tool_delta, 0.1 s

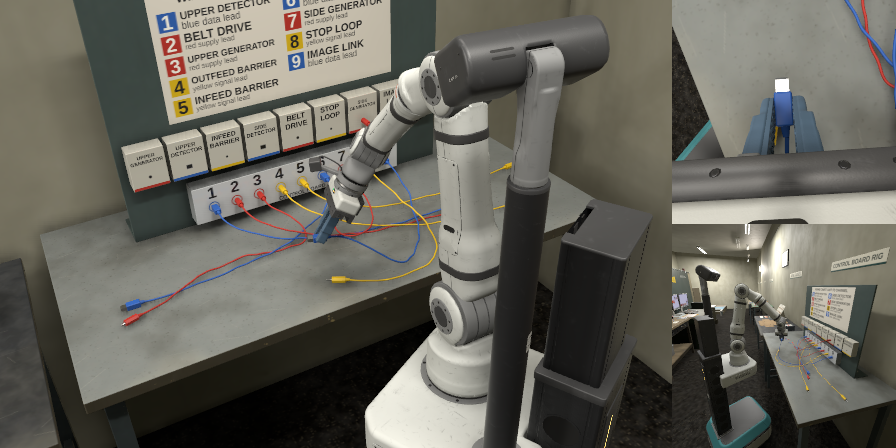R -77 820 1233, -50 86 -8, -15 1 99, 15. Base. Camera 936, -3 54 84, 100 6 0

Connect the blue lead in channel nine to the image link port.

R460520464492499513485 B500500500
